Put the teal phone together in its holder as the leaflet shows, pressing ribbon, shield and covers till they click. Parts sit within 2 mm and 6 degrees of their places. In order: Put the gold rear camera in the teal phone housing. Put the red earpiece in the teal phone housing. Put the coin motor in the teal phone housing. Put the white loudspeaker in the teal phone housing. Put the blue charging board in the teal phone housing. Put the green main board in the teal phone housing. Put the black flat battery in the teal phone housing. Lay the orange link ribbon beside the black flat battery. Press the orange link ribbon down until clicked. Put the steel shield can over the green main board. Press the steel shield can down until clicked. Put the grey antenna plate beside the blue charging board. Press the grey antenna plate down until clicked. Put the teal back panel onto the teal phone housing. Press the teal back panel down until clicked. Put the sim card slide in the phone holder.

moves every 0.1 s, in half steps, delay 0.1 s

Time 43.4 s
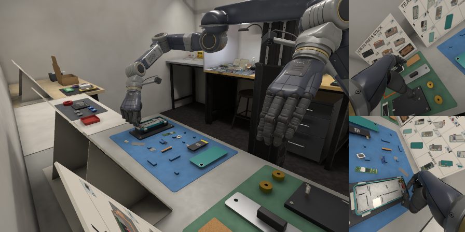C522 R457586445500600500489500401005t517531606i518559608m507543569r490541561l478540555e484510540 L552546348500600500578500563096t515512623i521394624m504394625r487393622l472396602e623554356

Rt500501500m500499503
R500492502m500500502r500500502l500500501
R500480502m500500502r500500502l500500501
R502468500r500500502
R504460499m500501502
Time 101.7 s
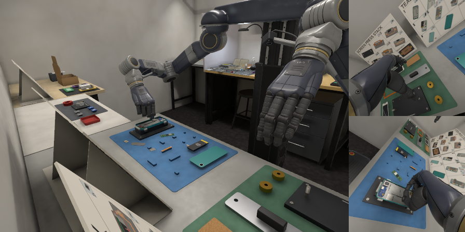C522 R470580447502600502551501414000t520540607i519554610m507544570r490541561l479540555e491547530 L552547348500600500578500563096t515512623i521394624m504394625r487393622l472396602e623554356

Rt519547469i508560478m499606508r493601529l482568537
Rt498538472i509529482m501577480r495589498l480578511
Rt493523480i506507494m502524486l486553490
Rt494507495i500493507m500499501r500514489l497519489
Rt498490507i492467523m499465519r500489507
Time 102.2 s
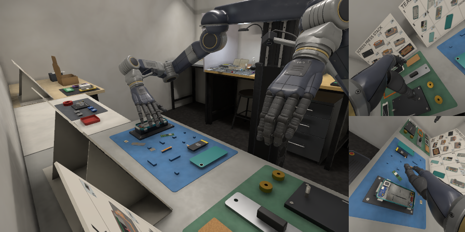C522 R470580447502600502551501414029t560601574i526641600m504650606r483637605l460613594e491547530 L552547348500600500578500563096t515512623i521394624m504394625r487393622l472396602e623554356

Rt492473515i490435527m500418507r502444517l505472512
Rt480460512i494425517m502405473r506407491l514433501
Rt468453499i498442504m503433453r507418459l517427473
Rt474468495i501471497m502475462r506457448l510453459
Rt483479494l505485469
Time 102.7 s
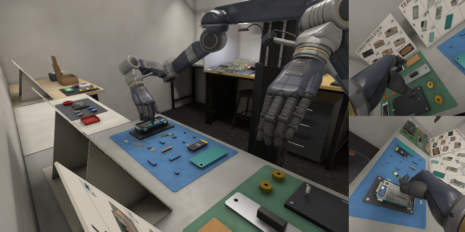C522 R470580447502600502551501414000t539565587i516563628m505548593r488550598l472553593e491547530 L552547348500600500578500563096t515512623i521394624m504394625r487393622l472396602e623554356

Rt494493498i500497499m500499494l503499490
Rt497496498i500495499m500500495l501500495
R510498499500512500500t498498499
R520496497500526500500i501496499
R524496496498534500500
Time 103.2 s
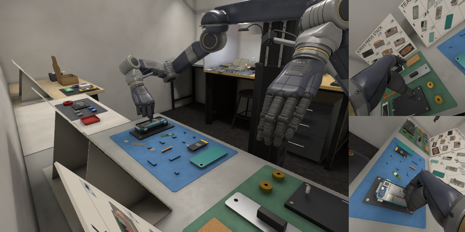C522 R471580447502600502550501413000t522545581i517551625m506544575r490540567l477538561e492548531 L552547348500600500578500563096t515512623i521394624m504394625r487393622l472396602e623554356

R525496494498534502500
R527498494500534502500e527514516
R525500494500536500500e527514516
R525500494500536500500
R525498494498534500500
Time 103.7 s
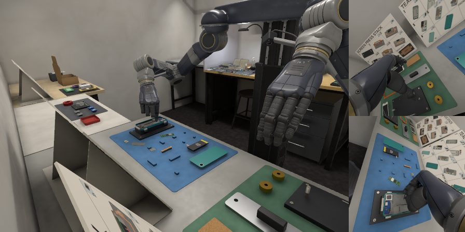C522 R478579445502600501516501401000t521544580i517548625m506544574r491540567l478539560e500553536 L552546348500600500578500563096t515512623i521394624m504394625r487393622l472396602e623554356

R525498494498534502500
R527500494500534502500
R527498494500534500500
R525498494500536500500
R526500496500536500500
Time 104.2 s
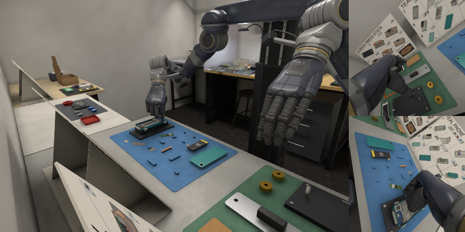C522 R484579443501600500487500401000t521544580i517548625m506544574r491540567l478539560e508559536 L552546348500600500578500563096t515512623i521394624m504394625r487393622l472396602e623554356

R526500496500534502500e515518490
R523504495500534502500e514518488
R521512495500534500500
R516520498500532500500
R508526499500526502500
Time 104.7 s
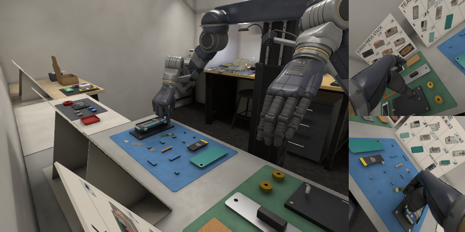C522 R491580441501600500452500412000t521544580i517548625m506544574r491540567l478539560e513565533 L552546348500600500578500563096t515512623i521394624m504394625r487393622l472396602e623554356

R504526499500516502500
R502524502500506500500
R500518502
R500512502
hold
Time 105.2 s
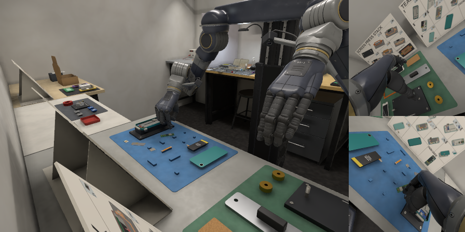C522 R492587441500600500441500420000t521544580i517548625m506544574r491540567l478539560e519568533 L552547348500600500578500563096t515512623i521394624m504394625r487393622l472396602e623554356

hold
hold
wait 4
R500508502
R498516502
R498516502
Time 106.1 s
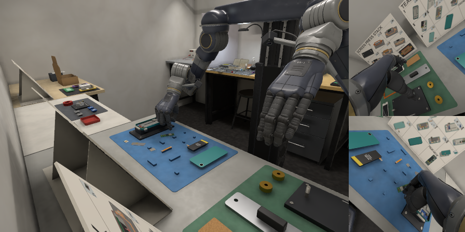C522 R492588441500600500441500419000t521544580i517548625m506544574r491540567l478539560e520568534 L552547348500600500578500563096t515512623i521394624m504394625r487393622l472396602e623554356

R500512500
R503506495
R505502491
R504500489
R502498490i500499500
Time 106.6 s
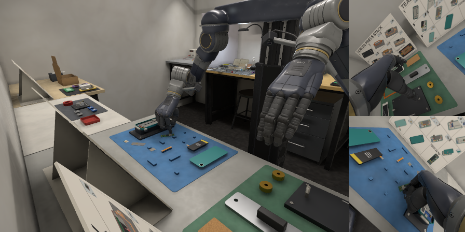C522 R492591440500600500441500419000t521544580i518548625m506544574r491540567l478539560e521568533 L552547348500600500578500563096t515512623i521394624m504394625r487393622l472396602e623554356

R502498490i499500500
R503500493
R502498498
R502494502i500501500
R501486506
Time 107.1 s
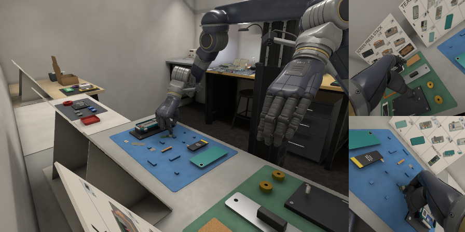C522 R492591438500600500441500419000t521544580i517547624m506544574r491540567l478539560e520569531 L552547348500600500578500563096t515512623i521394624m504394625r487393622l472396602e623554356

R499480506
R501470504
R502462502i500502501
R502464502
R502472502
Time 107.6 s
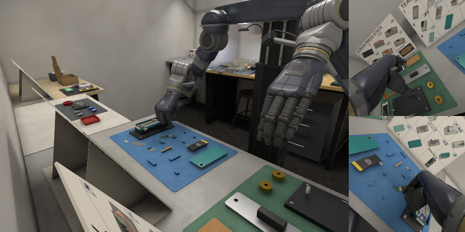C522 R492584438500600500441500419000t521544580i518546624m506544574r491540567l478539560e517569529 L552547348500600500578500563096t515512623i521394624m504394625r487393622l472396602e623554356

R500484502
hold
hold
hold
Rt500501502i499503501
Rt499499516i497518504
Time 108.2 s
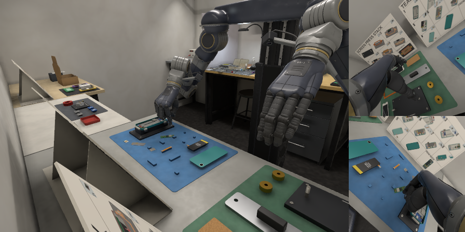C522 R492581438500600500441500419000t521544580i518547624m506544574r491540567l478539560e515569527 L552547348500600500578500563096t515512623i521394624m504394625r487393622l472396602e623554356

Rt497482537i497534504
Rt495454541i498544501l501500500
Rt496449527i500539497
hold
Rt499482498i500514496
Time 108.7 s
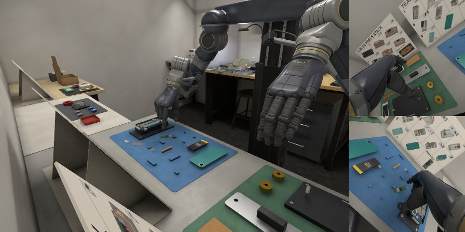C522 R492581438500600500441500419055t516500625i515595627m506544574r491540567l478539560e515569527 L552547348500600500578500563096t515512623i521394624m504394625r487393622l472396602e623554356

Rt499492498i500508498
hold
hold
hold
R498500498500490500500t500508501i500487501
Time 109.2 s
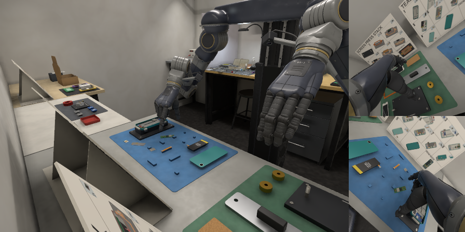C522 R492581438500600500441500419072t515488623i515605624m506544574r491540567l478539560e515569527 L552547348500600500578500563096t515512623i521394624m504394625r487393622l472396602e623554356

R495500493500482500500t500512501i500483498
R495500491500478500500t500514501i500485496
R497502492500478500500t500511497i500487485
R495504495500478500500t500511491i501488485
R497506494498478500500t501513483i501489488
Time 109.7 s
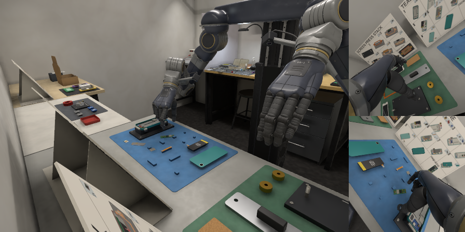C522 R491581436500600500456500410043t515504623i515582615m506544574r491540567l478539560e511567528 L552547348500600500578500563096t515512623i521394624m504394625r487393622l472396602e623554356

R497508494498478500500i502490496
R497508496500478500500t501511490
R497508496500478500500t501511496
R500508498500478500500t501511499i500495500
R500510498500478500500t500500499i500497499r500500499
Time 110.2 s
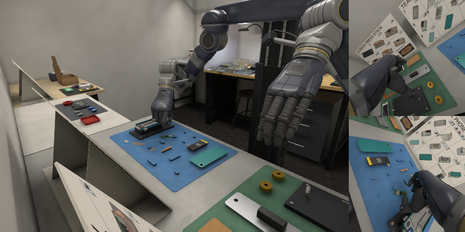C522 R490583435500600500474500403022t516520607i517570608m506544574r491540567l478539560e508564530 L552547348500600500578500563096t515512623i521394624m504394625r487393622l472396602e623554356

R498510498500480500500t500504498i501490496m500500498r500500497l501501498
R500510500498480500500t500499500i500499500m500500501r499500500l501500500
R500510500498478500500t501502501m500500501
R500510500500478500500t500502501i499502502r500500501l500500501
R500510500500480500500t500507498i501493497m500500498r500500499l500500499
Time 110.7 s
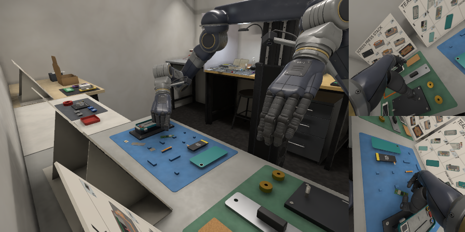C522 R489587434500600500496500400014t517525606i517566607m506544574r490540566l479539560e506562531 L552547348500600500578500563096t515512623i521394624m504394625r487393622l472396602e623554356

R500512502500488500500t500502500i500501500m500499500r501500500l500501500
R502514502500494500500i500502501m500500501r500500501l500500501
R502512500m500500501r500500501l500500501
R502508500
R502506502
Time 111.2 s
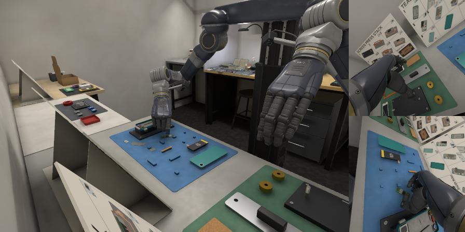C522 R489590434500600500505500400011t517528606i518566608m506543574r490540566l479539560e505561531 L552547348500600500578500563096t515512623i521394624m504394625r487393622l472396602e623554356

hold
R500500502
hold
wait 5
R502514500500496500500
R502528500500490500500
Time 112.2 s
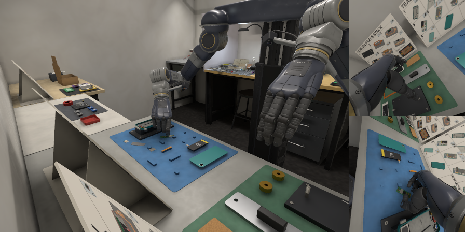C522 R489591434500600500505500400012t517528606i518566608m506543574r490540566l479539560e506562531 L552547348500600500578500563096t515512623i521394624m504394625r487393622l472396602e623554356

R500526500
R500516500
R502508502
hold
hold
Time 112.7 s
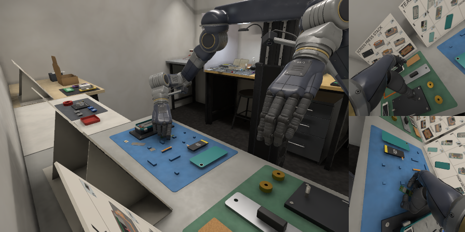C522 R489596434500600500509500400012t517528606i518566607m506543574r490540566l479539560e507563530 L552546348500600500578500563096t515512623i521394624m504394625r487393622l472396602e623554356

Rt500504500i500496500
R502500502t500505500
Ri500495500
Ri500496501
Ri500496501
Rt500499500i500498500
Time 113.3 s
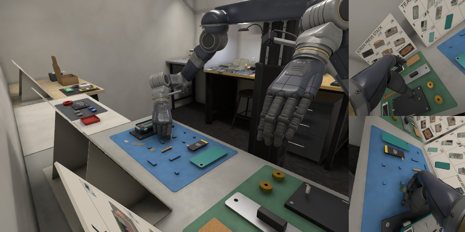C522 R489596434500600500509500400005t517532607i518562608m506543574r490540566l479539560e507563530 L552547348500600500578500563096t515512623i521394624m504394625r487393622l472396602e623554356

Rt500499499i500498499r500500499l500500499
Rt501501498i501497498m500500497r500500497l501500497
Rt501503498i501496498
Rm500500497r500500497
R502498502t500503499m500500497r500500497l500500497
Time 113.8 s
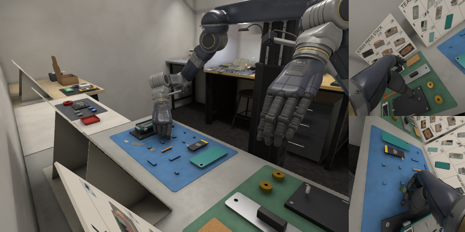C522 R489596434500600500509500400005t518532606i518561607m506543571r490540564l479539558e507563530 L552547348500600500578500563096t515512623i521394624m504394625r487393622l472396602e623554356

R502492502i500496499m500500497r500500497e490492501
R502486500m500500497r500500497
R500484500m500500497r500501498l500501498
R500484502
R500488502t500502499i500497499m500501498r500501499
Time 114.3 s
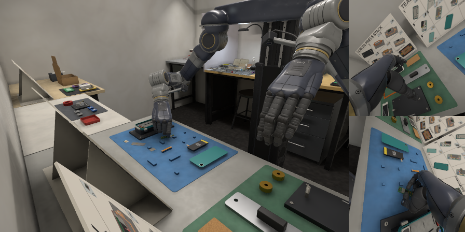C522 R489593434500600500509500400002t518534605i519558607m506543567r490540560l479540554e505561531 L552547348500600500578500563096t515512623i521394624m504394625r487393622l472396602e623554356

Rt500502500r499501499l500501499
Rt499503501i500497501m500500508r500499507l500499506
Ri500497502r500499507
Rt499503501i500497501
R502496502t500503501i500496500
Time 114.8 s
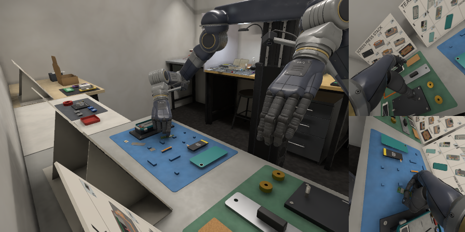C522 R489592434500600500509500400000t517537606i519554608m506543573r490540565l478539559e505561531 L552547348500600500578500563096t515512623i521394624m504394625r487393622l472396602e623554356

R502480502t500504500m500500501
R502480502t500504500i500498500
Rt500501499i500499499
Rt501502498i501497498m500500498r500500498l501500498
Rt501502499i501497499
Rt510506501i499509506m500500504r500500499
Rt531518499i497541513m498510532r499499516l500499505
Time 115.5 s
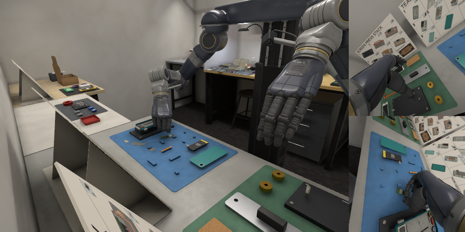C522 R489589434500600500509500400000t518540606i520552608m507543572r490540564l479539558e504560530 L552547348500600500578500563096t515512623i521394624m504394625r487393622l472396602e623554356

Rt542533489i502573502m497552553r496524549l497505528
Rt536543477i507577484m498597532r492576550l488537546
Rt513546469i508551478m500599497r493605514l477574528
Rt496535475i506518487l480574502
Rt489521483i503505494m500514491r500528486l495548484
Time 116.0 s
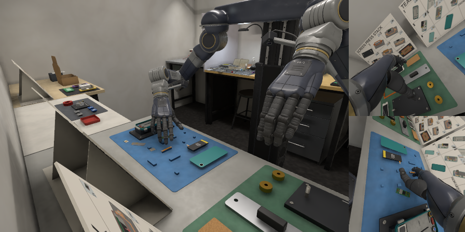C522 R489589434500600500509500400034t565591583i524640602m504641613r482625614l460590605e504560530 L552546348500600500578500563096t515512623i521394624m504394625r487393622l472396602e623554356

Rt495504498i498491508m500493506r501502498l500516488
Rt498486509i492463524m499455520r501476514l502497502
Rt492469515i491428527m500413500r504429509l507460515
Rt478457509i495423516m502409464r506407475l516426496
Rt469455497i499444501m503442454r506430453l516430468
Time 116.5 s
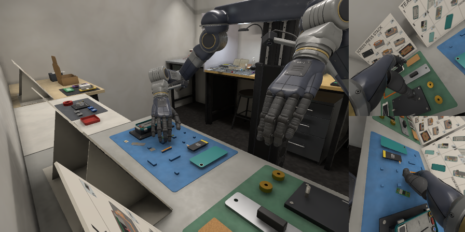C522 R489590434500600500509500400000t551584586i517590628m503580622r485590619l464595602e504560530 L552547348500600500578500563096t515512623i521394624m504394625r487393622l472396602e623554356

Ri501472496r503471453l506460457
Rt486483496i500491498l505490473
Rt494496498i501494498m500499494r500500493l504500493
R502496500500502500500t497498499i500498500m500500495r500500498l501500497
R502486502500514500500i500498499
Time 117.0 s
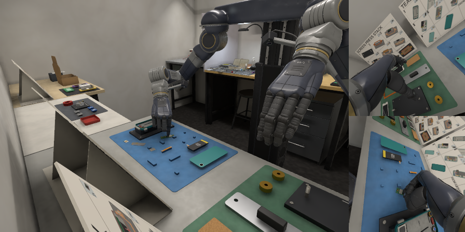C522 R489589434500600500509500400000t523546581i517548625m506544577r490540567l477538562e504560531 L552547348500600500578500563096t515512623i521394624m504394625r487393622l472396602e623554356

R502476502500526500500t499499499m500500498
R500472502500534500500
R502472500500534500500i500499500
R500472502500534500500i500498500
R496472503500534500500i500499500
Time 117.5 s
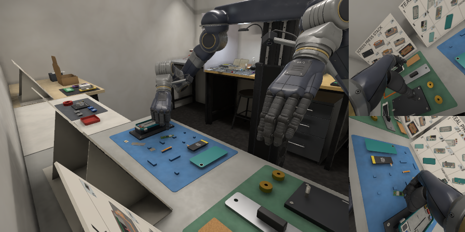C522 R489583434500600500482500402000t522545580i517548624m506544574r490540566l477538560e505562530 L552546348500600500578500563096t515512623i521394624m504394625r487393622l472396602e623554356

R491478507500532500500i500501500
R485488510500532500500
R481500511500534502500
R483510511500532502500
R491522507500528500500i500502501
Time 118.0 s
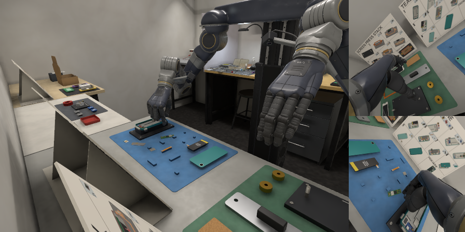C522 R486580435500600500455500411000t521544580i518546624m506544574r490540566l477538560e507564527 L552547348500600500578500563096t515512623i521394624m504394625r487393622l472396602e623554356

R497528505500522500500e524514498
R498528502500512500500
R500522502
R502514502
R500508502
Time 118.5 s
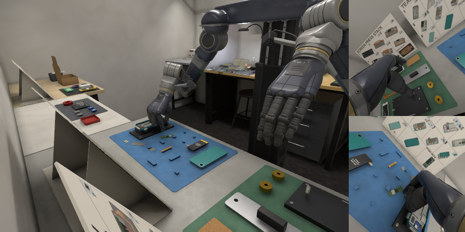C522 R484586436501600500441500419000t521544580i518548625m506544574r490540566l477538560e513568527 L552547348500600500578500563096t515512623i521394624m504394625r487393622l472396602e623554356

R500504502
hold
hold
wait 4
R502508500
R502518500
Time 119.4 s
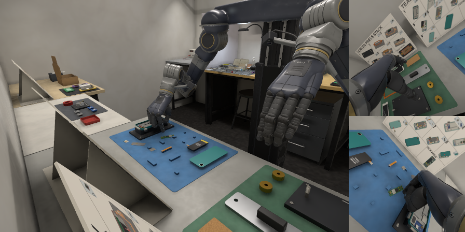C522 R484588436500600500441500419000t521544580i518548625m506544574r490540566l477538560e514568528 L552547348500600500578500563096t515512623i521394624m504394625r487393622l472396602e623554356

R502516502
R502510502
R504506497
R505502491
R506500489
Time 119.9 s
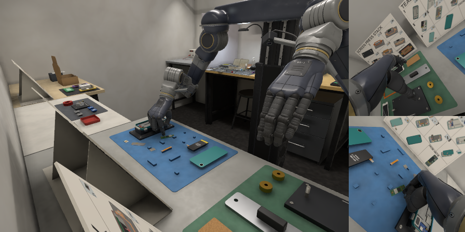C522 R484591436500600500441500419000t521544580i518548625m506544574r490540566l477538560e516569528 L552547348500600500578500563096t515512623i521394624m504394625r487393622l472396602e623554356

R506500489
R506498489
R505498491i499500500
R502498498
R501494504
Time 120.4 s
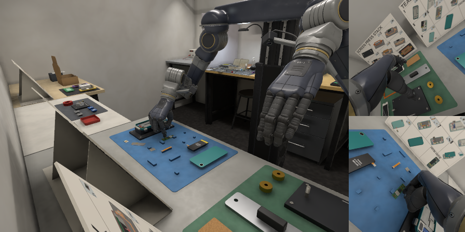C522 R486591433500600500441500419000t521544580i517548625m506544574r490540566l477538560e515570525 L552547348500600500578500563096t515512623i521394624m504394625r487393622l472396602e623554356

R501486506
R501478506
R501470504
R500462502
R500464502
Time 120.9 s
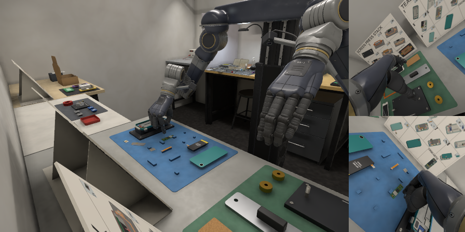C522 R486587433500600500441500419000t521544580i517548624m506544574r490540566l477538560e513569524 L552547348500600500578500563096t515512623i521394624m504394625r487393622l472396602e623554356

R502472502
R502484502
hold
hold
hold
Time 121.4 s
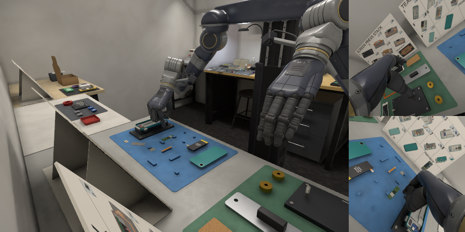C522 R486581433500600500441500419000t521544580i517548624m506544574r490540566l477538560e508568523 L552547348500600500578500563096t515512623i521394624m504394625r487393622l472396602e623554356

Rt500500502i500503501
Rt499499516i498517504
Rt496482538i497534504
Rt494454541i498544501l501501500
Rt495448527i500540497
Ri501524496
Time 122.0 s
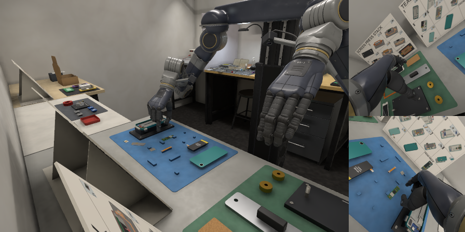C522 R486581433500600500441500419032t517517623i515585628m506544574r490540566l478539560e508568523 L552547348500600500578500563096t515512623i521394624m504394625r487393622l472396602e623554356

Rt499482498i500514496l501500500
Rt500493498i500506498
hold
hold
hold
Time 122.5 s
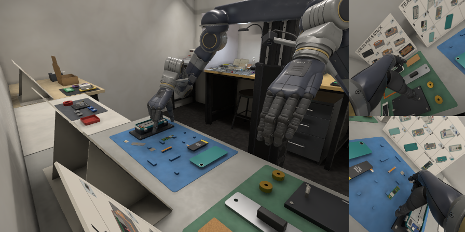C522 R486581433500600500441500419071t515488623i515603624m506544574r490540566l479539560e508568523 L552547348500600500578500563096t515512623i521394624m504394625r487393622l472396602e623554356

hold
R502498502500498502500t500503501i500499500
R504498499500486502500t500514502i500491501
R506500497500474500500t500516501i500488501
R506500497500468500500t500513499
R508500497500468500500t500508494
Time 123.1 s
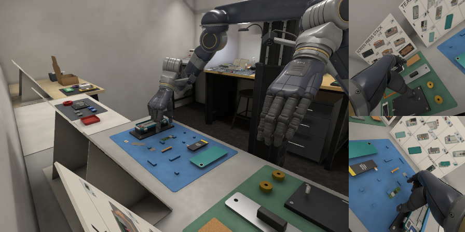C522 R486581433500600500452500412051t515502625i515591627m506544574r490540566l479539560e507566524 L552547348500600500578500563096t515512623i521394624m504394625r487393622l472396602e623554356

R508502497498468500500t500509488i500495490e486484514
R508504497498468500500t501510484i500491486
R508506499500468498500t501510487i501489483
R506506499500468498500t501512492i501490489
R504506497500466500500t500510497i501490495
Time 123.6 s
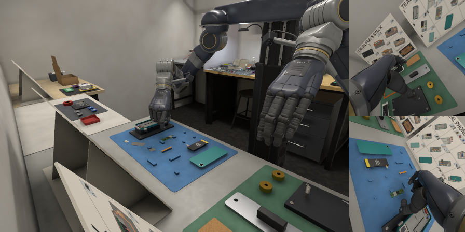C522 R488582432500600500482500402029t516517608i516578610m506544574r490540566l479539560e504562527 L552547348500600500578500563096t515512623i521394624m504394625r487393622l472396602e623554356

R504506497500466500500t500505499i501491499
R504508499500468500500t500501500i501495500
R504508499498468500500t500499500i500495500
R504506499498468500500i500497500
R504506499500468500500t500503500
